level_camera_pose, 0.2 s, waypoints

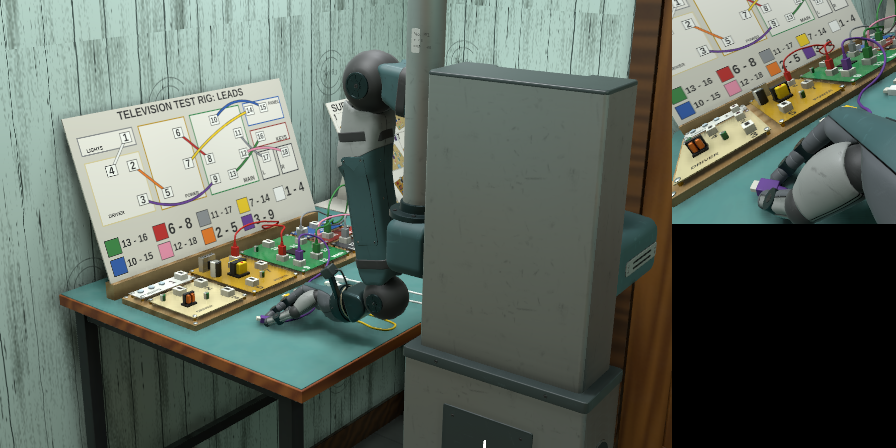R -113 688 1562, -88 46 -6, -7 0 100, 3, tips 17 33 125, 16 58 126, 6 44 67. Base. Camera 698, 0 31 95, 100 0 0
R472672641412546494493500600003t500500500i500500500m500500500 B500500500

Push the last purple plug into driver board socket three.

R472670641412547494493500600000t499517495i502484494m500500498
